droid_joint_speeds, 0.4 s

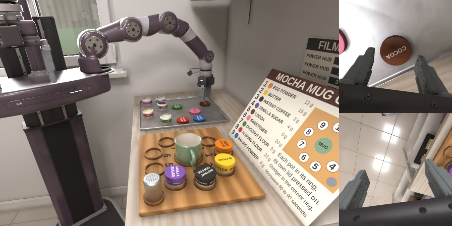R joints -24 -1 15 110 0 56 24, 344 -59 330, 0 0 -100, 0 100 0, 94. L joints 79 74 -3 62 1 46 -61, 165 714 48, 1 0 -100, -32 95 0, 68. Torso joints 810. Base. Camera 893 -67 436, -74 54 -41, 61 79 -5

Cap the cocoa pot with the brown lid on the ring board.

[0.00, 0.00, 0.00, 0.00, 0.00, 0.00, 0.00, 0.00, 0.00, 0.18, 0.02, -0.14, 0.00, -0.06, 0.00, 0.28, 0.000, 0.000, 0.000, 0.000]
